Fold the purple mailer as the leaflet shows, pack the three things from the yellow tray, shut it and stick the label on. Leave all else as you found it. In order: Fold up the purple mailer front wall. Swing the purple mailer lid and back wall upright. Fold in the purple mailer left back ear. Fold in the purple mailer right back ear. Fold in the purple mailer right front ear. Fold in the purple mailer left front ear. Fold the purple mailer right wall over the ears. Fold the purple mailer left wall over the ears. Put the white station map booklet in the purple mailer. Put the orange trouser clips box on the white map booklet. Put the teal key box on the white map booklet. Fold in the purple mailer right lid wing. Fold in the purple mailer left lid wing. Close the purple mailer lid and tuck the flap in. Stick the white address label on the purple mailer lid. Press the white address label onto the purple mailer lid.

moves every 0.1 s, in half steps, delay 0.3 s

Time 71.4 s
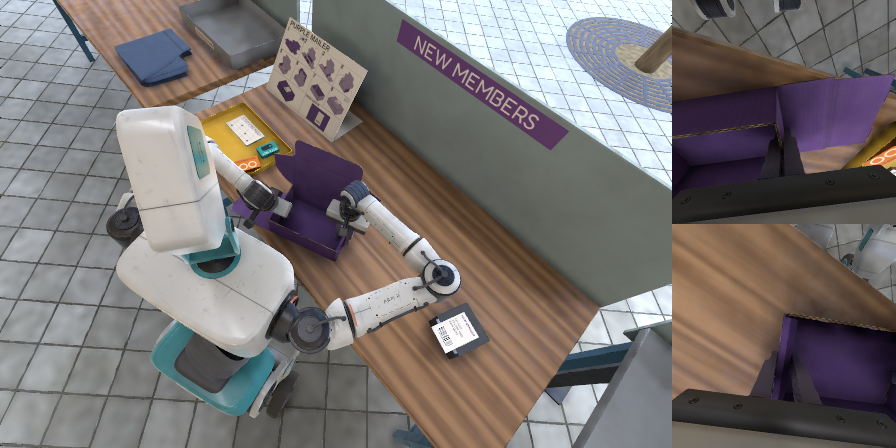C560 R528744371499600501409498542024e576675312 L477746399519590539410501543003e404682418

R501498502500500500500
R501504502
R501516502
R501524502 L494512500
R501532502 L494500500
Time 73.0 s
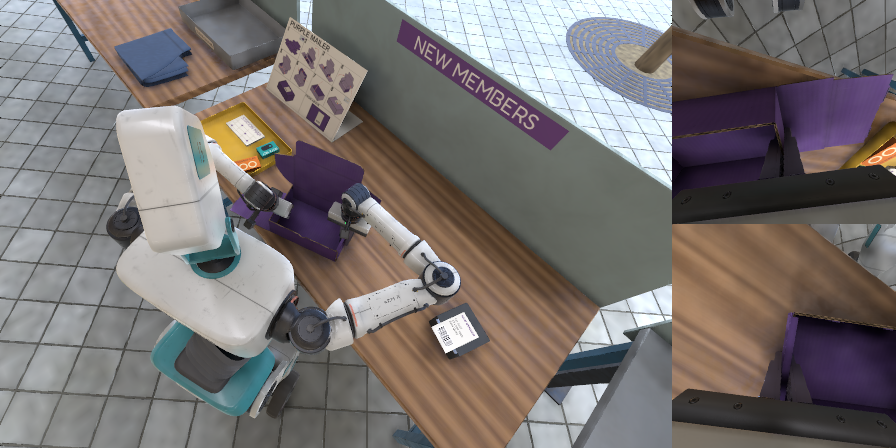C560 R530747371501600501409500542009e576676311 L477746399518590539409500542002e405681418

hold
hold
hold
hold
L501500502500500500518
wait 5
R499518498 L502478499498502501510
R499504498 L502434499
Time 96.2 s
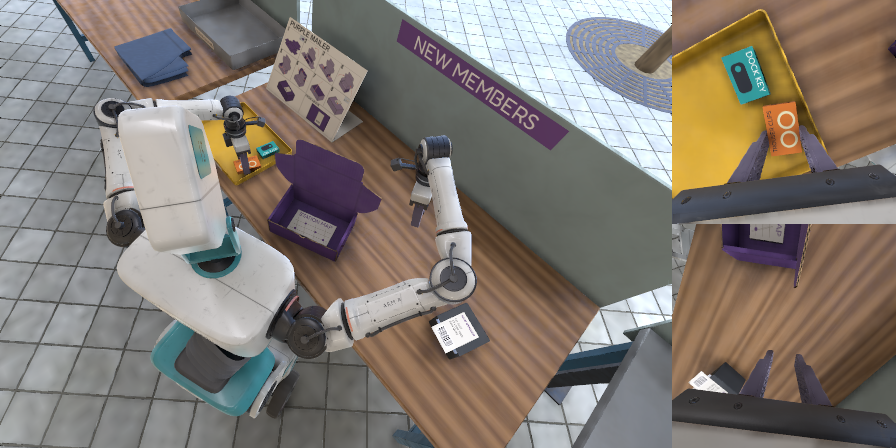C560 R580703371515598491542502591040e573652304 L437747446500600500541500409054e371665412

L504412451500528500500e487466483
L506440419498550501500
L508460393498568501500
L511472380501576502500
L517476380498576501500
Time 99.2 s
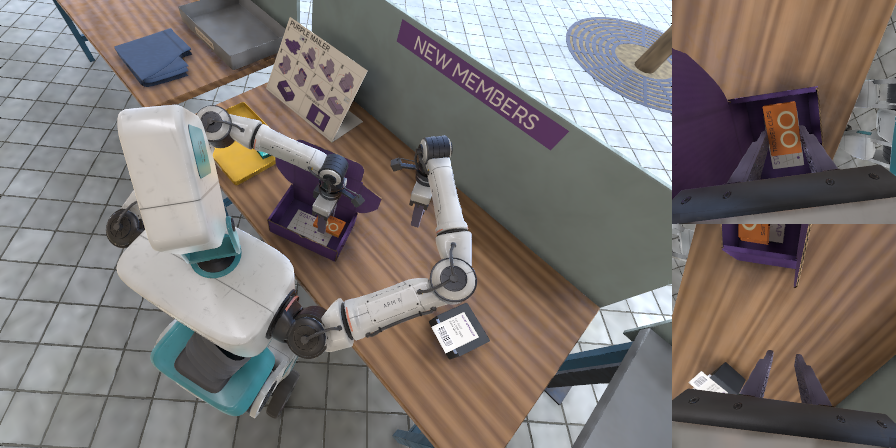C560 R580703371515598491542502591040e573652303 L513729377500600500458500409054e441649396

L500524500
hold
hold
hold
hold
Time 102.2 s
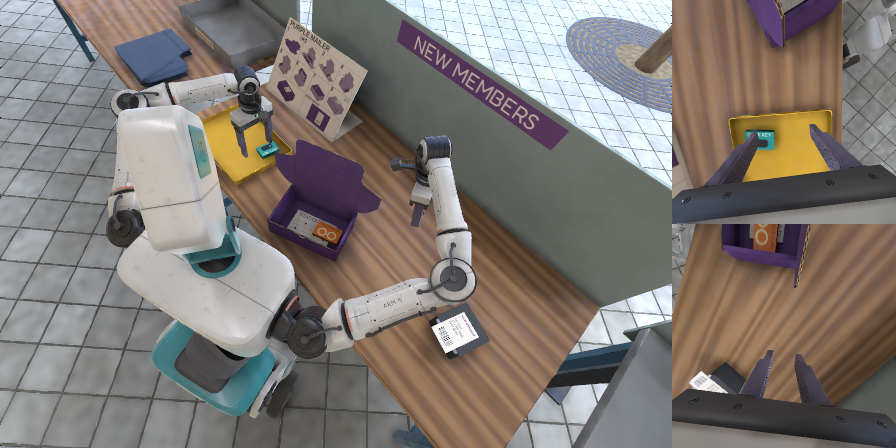C560 R580703371515598491542502591040e573652303 L452723451500600498427499432093e385658413

L508506529504508499500
L503502512
hold
hold
hold
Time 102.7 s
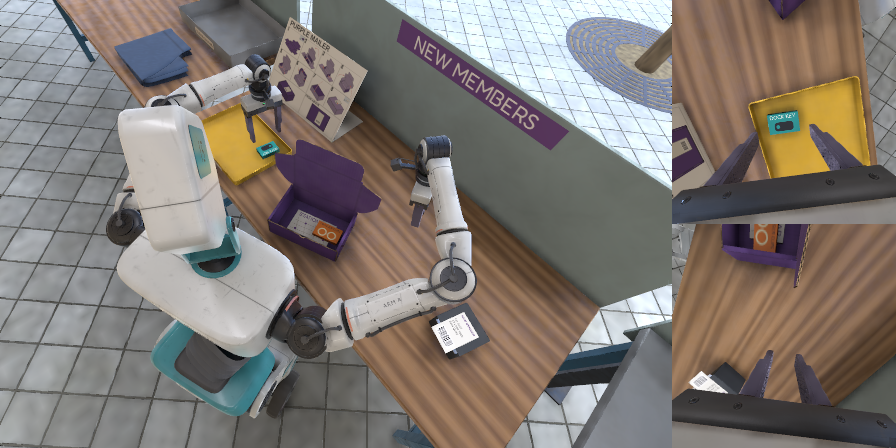C560 R580703371515598491542502591040e573652304 L456726467500600499418500442093e402663416

L502534499500500500497
L502568499
L502576499
L501564498
L499552498
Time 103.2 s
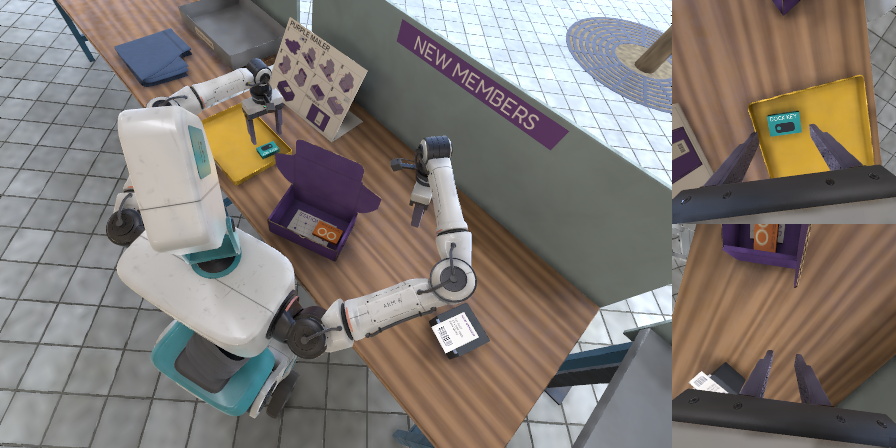C560 R580703371515598491542502591040e573652304 L457731467500600500418500443093e402664416

L500542500500500500497
L500524500
L500506500500502500497
hold
L500500500500500500497
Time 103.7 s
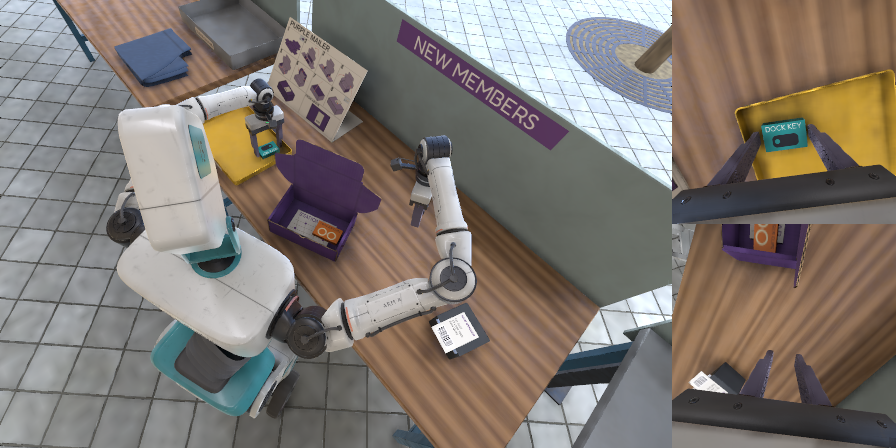C560 R580703371515598491542502591040e573652304 L457747467500600500418500442087e401672417

hold
L500500500500500500497
hold
L500500500500500500497
hold
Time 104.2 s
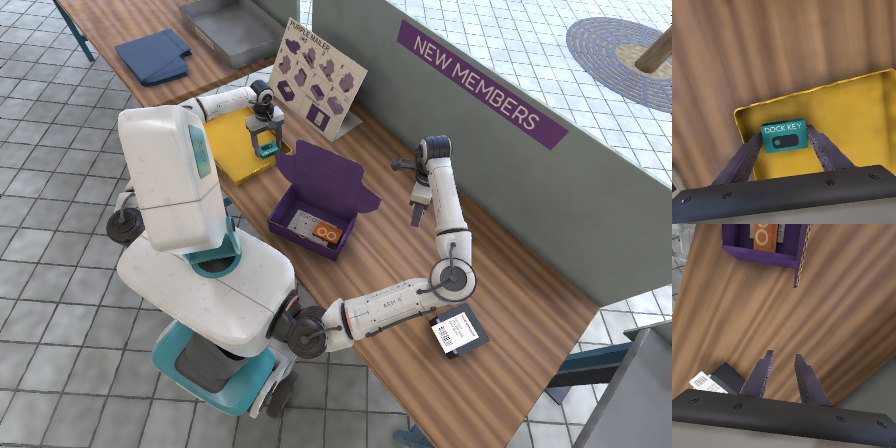C560 R580703371515598491542502591040e573652304 L457747467500600500418500443078e401672417

L500500500500500500497
hold
L500490500500500500497
L500446500
L499400496500498500500
L495394476500494500497
L488416451500490500500
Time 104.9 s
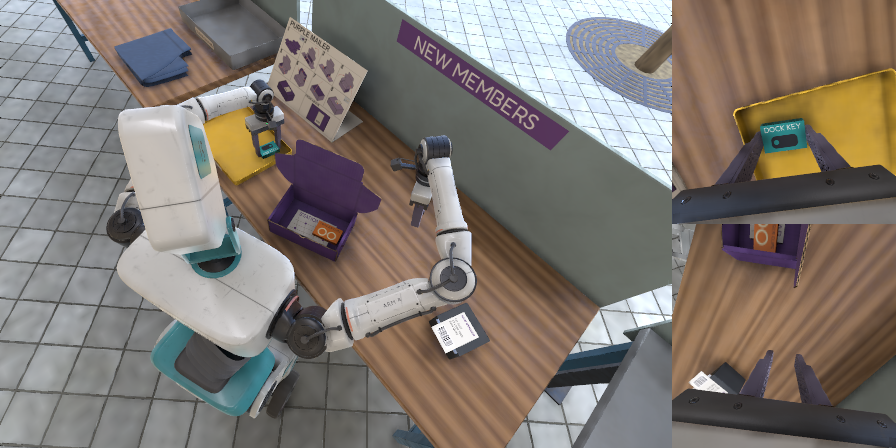C560 R580703371515598491542502591040e573652304 L457746467500600500418500443074e401672417

L477446421500480500500e432456487
L470468396500472500500e418464482
L467480380498470501500e417474478
L466484377498470501500
L466486377498468501500
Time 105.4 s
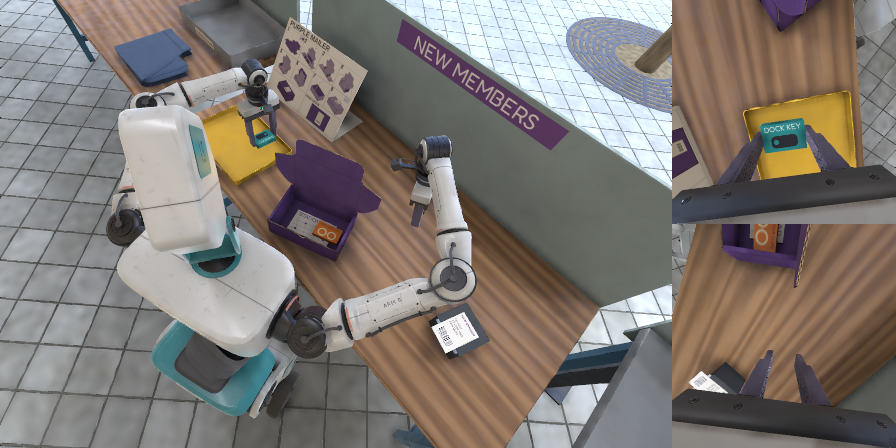C560 R580703371515598491542502591040e573652304 L454723457500600501423501436074e391659415

L468486376496468499500
L478486381496470499500
L493488390498472501500e483478484
L526492405498480501500e524468495
L562498421496490501500e565466508
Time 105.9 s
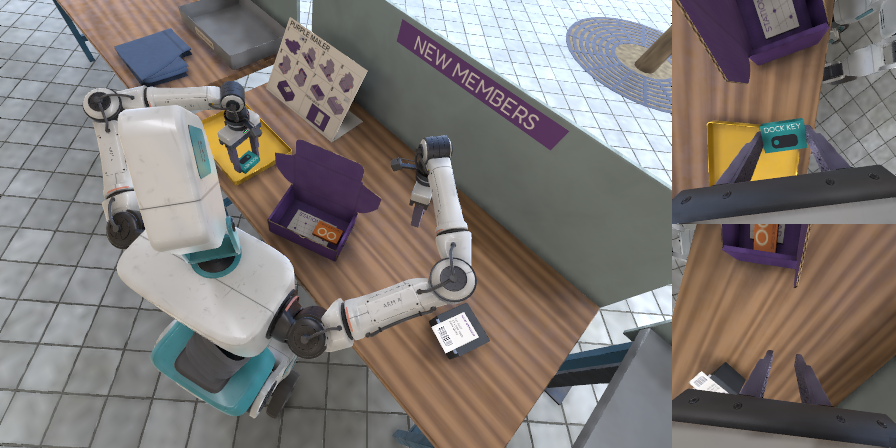C560 R580703371515598491542502591040e573652304 L445718424500600501445501416074e371655408

L594502435e600466513
L613502444e618470511
L618502447e624476503
L618504449e625484493
L620504448e622490483
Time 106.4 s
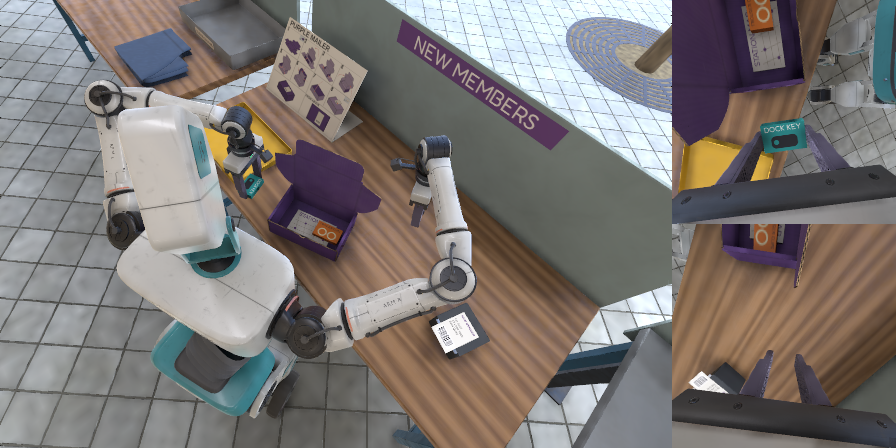C560 R580703371515598491542502591040e573652304 L456717399499600500458500409074e381646408

L613502452
L580502466
L543502483
L515500496
hold
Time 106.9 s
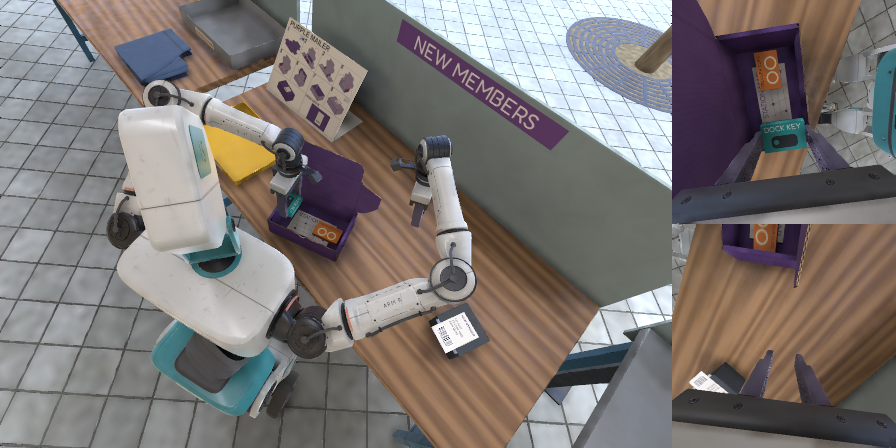C560 R580703371515598491542502591040e573652304 L487717385499600500458499409074e416642405

hold
hold
L506544515
L512586528
L509604522
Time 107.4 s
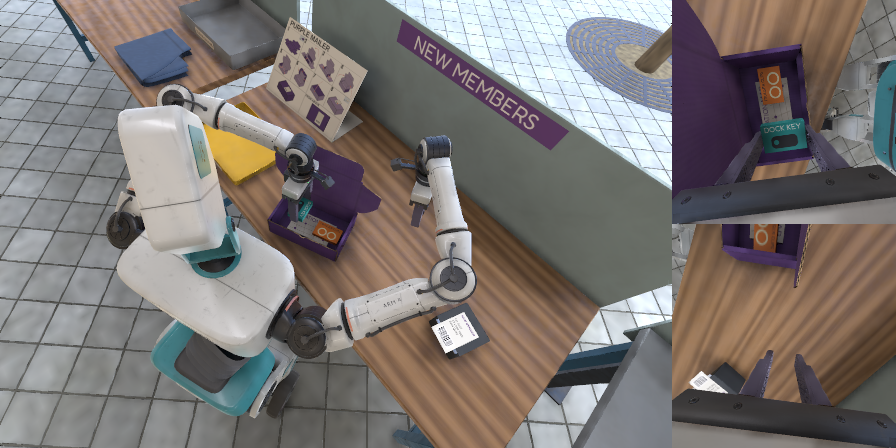C560 R580703371515598491542502591040e573652304 L492717383500600500458500409074e421643403

L505598509
L501578502e512528507
L500550500502500499514
L500524500
hold
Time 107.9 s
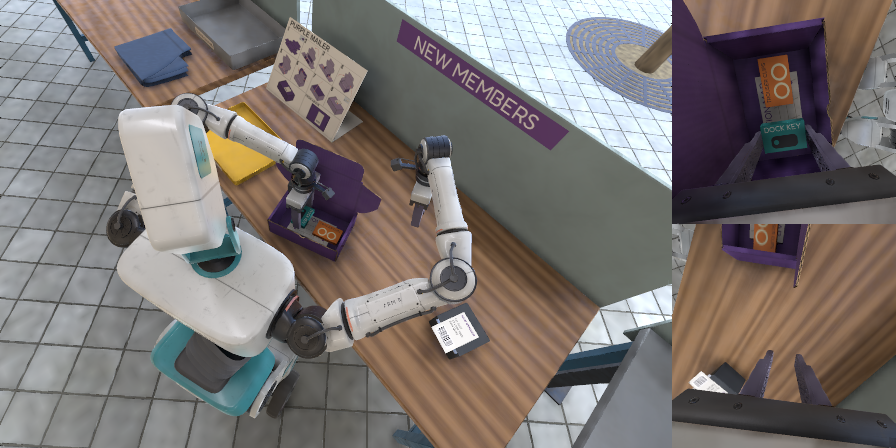C560 R580703371515598491542502591040e573652304 L494738387499600499458499409074e424653407

hold
hold
hold
L500490500
L498444501
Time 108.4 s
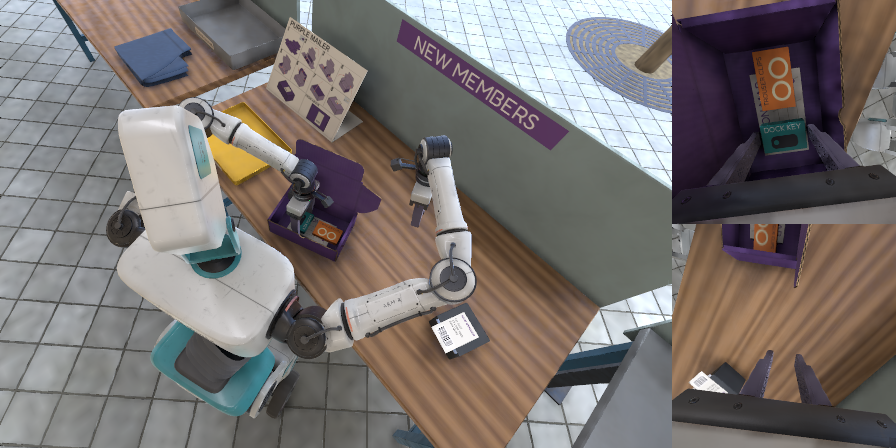C560 R580703371515598491542502591040e572652304 L494745387500600500458500409088e426655407

L494398500
L475388499
L452402499500500500497
L425422514
L405440530e398478507
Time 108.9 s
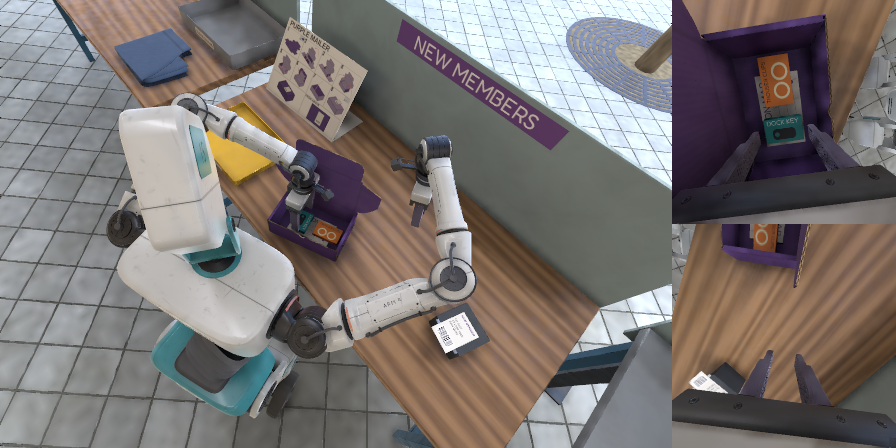C560 R580703371515598491542502591040e572652304 L494733387500600500458500409088e423650406

L396454543e387490506
R496500501 L394462550499500502497e388502503
R476500511 L395466556e391512498
R452500522 L405468559499500504497e408514493
R443500527 L440474567501500510500e462508497
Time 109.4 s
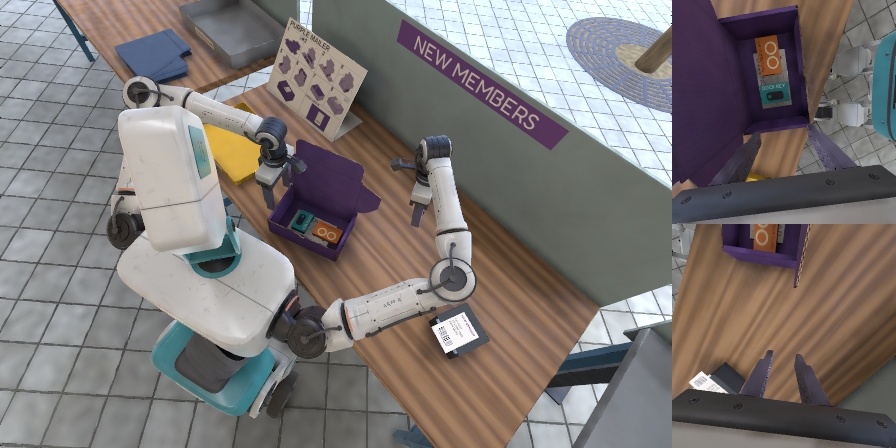C560 R580703371515598491542502591040e573652304 L473713393501600501458501409085e398642407

R445500526 L486480579504500515497e521496502
R445502526 L532488589506500521500e581488508
R447500526 L556492592507500523497e614488506
R464500519 L548496565507500517500
R482500509 L527498536507500508497
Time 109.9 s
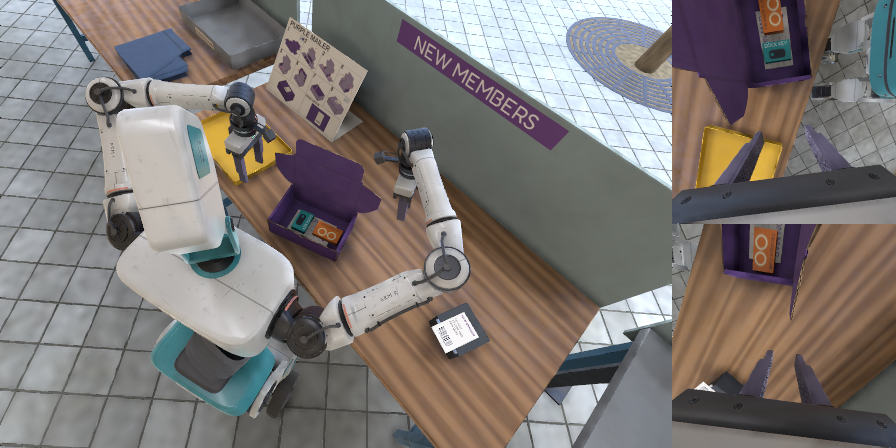C560 R568703376516598491542502591040e570650310 L454704410496600501458499409076e382644407

R492498502 L510500514
L504502505502500499497
hold
L500500500500500500497
hold
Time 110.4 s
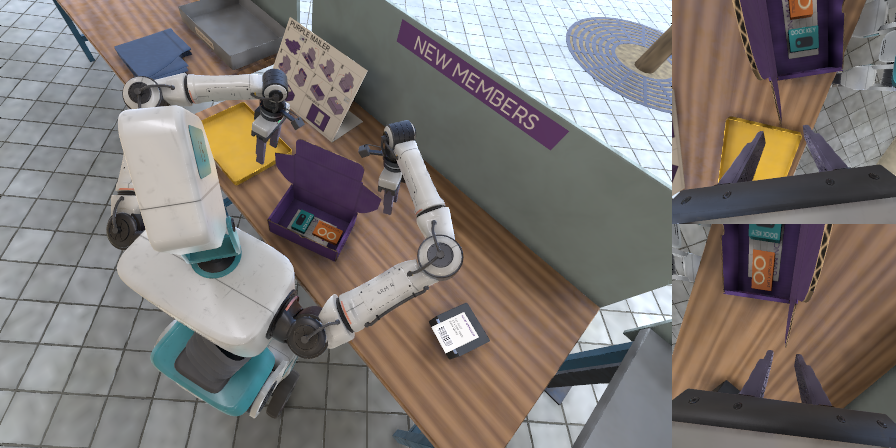C560 R560703381515598491542502591040e567649315 L464703424483598505458497409070e401642407

R500502500 L500500500500500500497
hold
R500500500 L500500500500500500497
hold
L500500500500500500497
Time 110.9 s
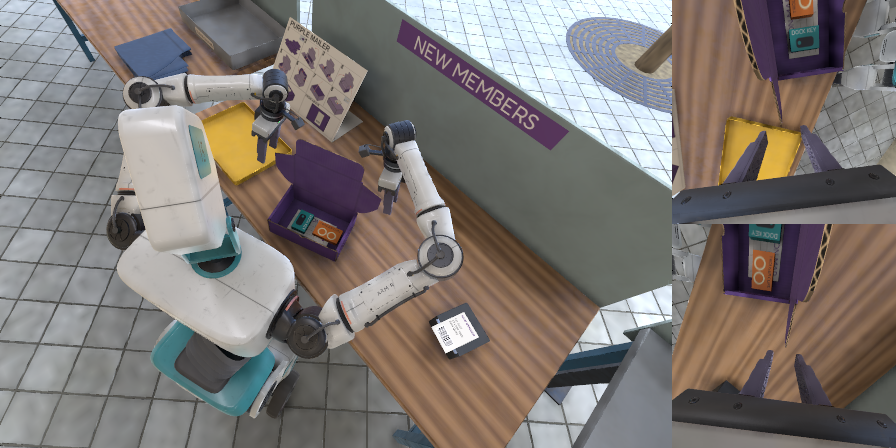C560 R560703381515598491542502591040e567649314 L464703425483598505458498409061e401643407

hold
L500500500500500500497
hold
L500500500500500500497
hold
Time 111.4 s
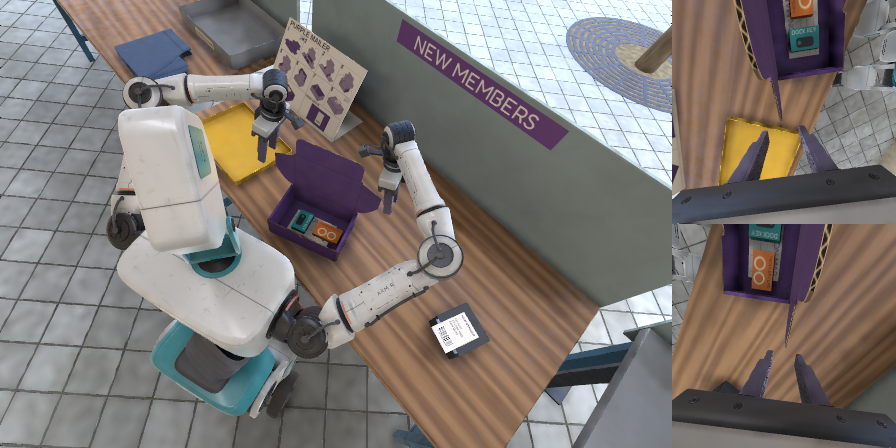C560 R560703381515598491542502591040e567649314 L464703425483598505458498409055e401643407

L500500500500500500497
hold
R494500502500498500490 L506500498500500500484
R476500511 L524500491
R458500519 L541500482
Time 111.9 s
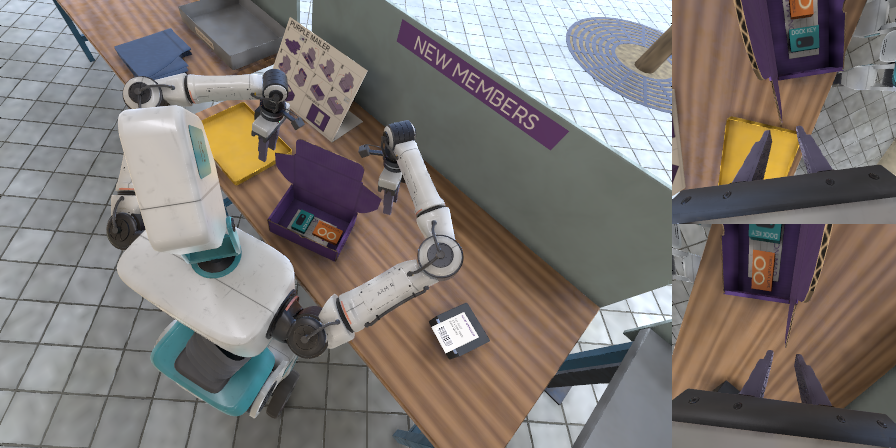C560 R560703381515598491542502591040e567649314 L464703425483598505458498409046e401643407

R450500521 L548500478
R454500520501502502470 L544500479500500500470
R474500512 L528502488
R493500504500500500500
hold
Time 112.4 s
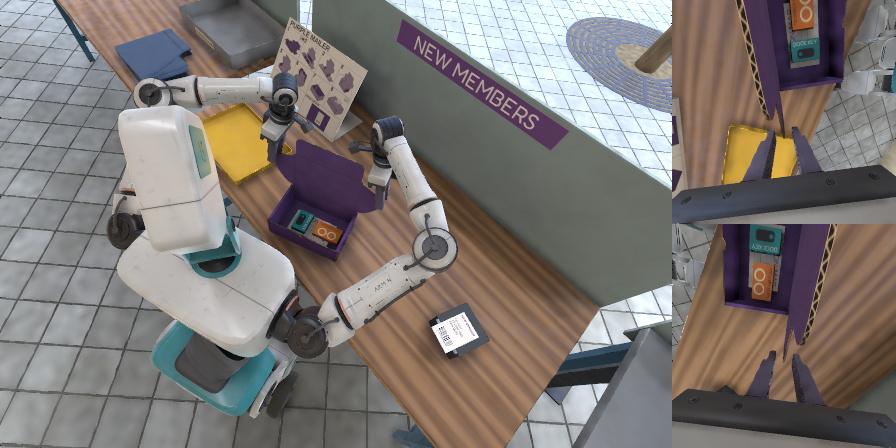C560 R552703384516598491541502591030e564648319 L471703421483598505458497409030e408642406

R493500498500510500500 L502500493499490498500
R483500484500550500500e495488497 L499500475500450500500
R471500471499590498500e493482496 L498500457502410499500
R458500471499608498500e493484496 L504500449502392499500
R452500477498612499500e491486498 L515500450500388500500
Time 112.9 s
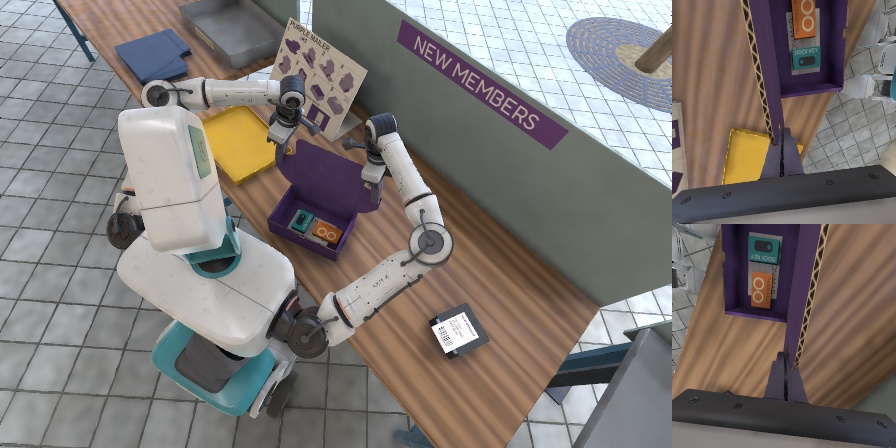C560 R549703385515598490545502589002e563648321 L474703420483598505461498408002e412642406

R449500488498612499500e490486501 L524500453500388500500
R447500497499610498500e491484498 L532500459502388499500
R447500505499610498500e491484498 L540500465502388501500
R453502512502602499500e491482492 L539502476504400499500
R465512510519562494500 L516512491519442488500
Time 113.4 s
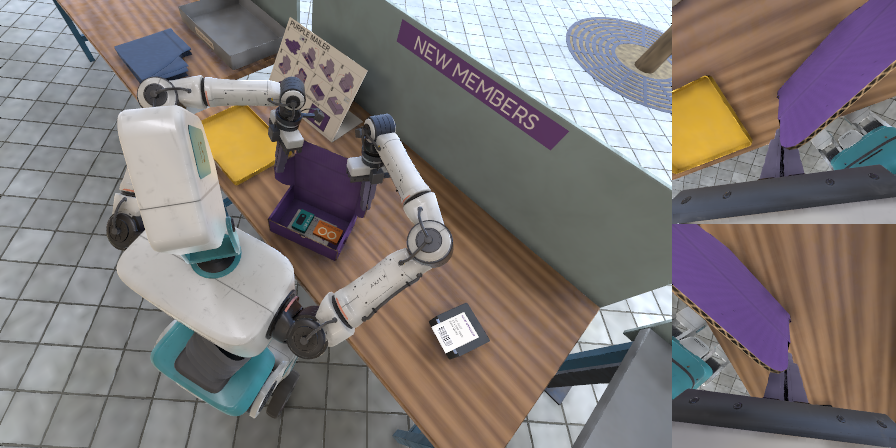C560 R539703378502598481599501513002e561643320 L475703408484598489554499416002e412638403

R475522507535522486500 L491522505536482481500e438458474
R477528507541506482500 L481528512542500479500e435458471
R480530510542504479500 L480530518544502479500e442464471
R482534511542502479500 L483534520544502479500
R485536513540502480500 L483536522544502481500
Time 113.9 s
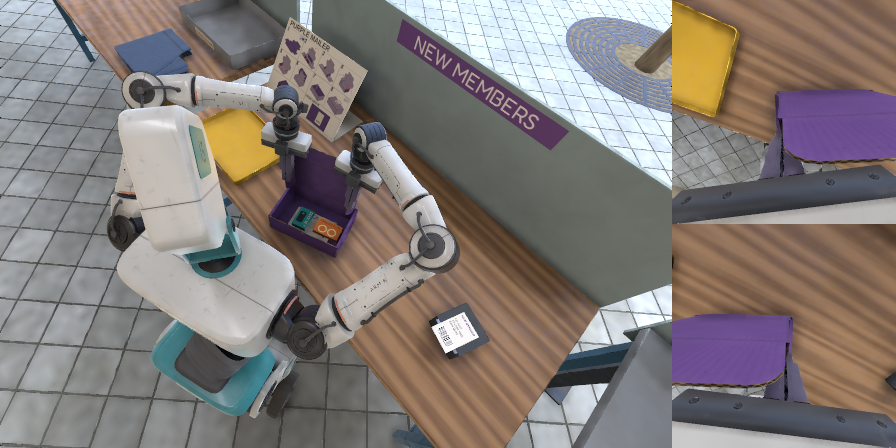C560 R529704380495600494585501447002e561638313 L481704402498600492595499468002e406630398

R488538516539500478500 L482538524543504483500e475488486
R489540518539498476500 L481542528543508483500e483508507
R492544521538496472500 L481544535546510485500e500514515
R494540523534496473512 L484540532542510488500e514520521
R498522513519498486500 L493522519525506493500e513516517
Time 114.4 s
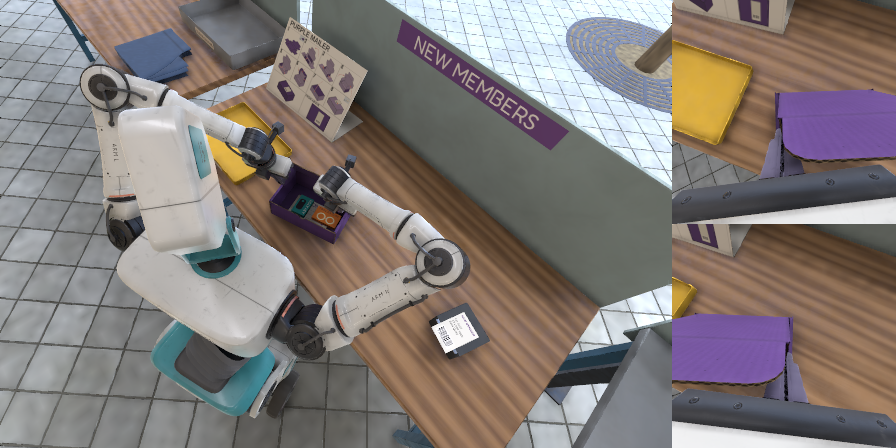C560 R523715384517591537585506448002e561634305 L476715408520591535593494463002e394623392

hold
R502500499
R500500500500500500500 L502500501
hold
R499494496
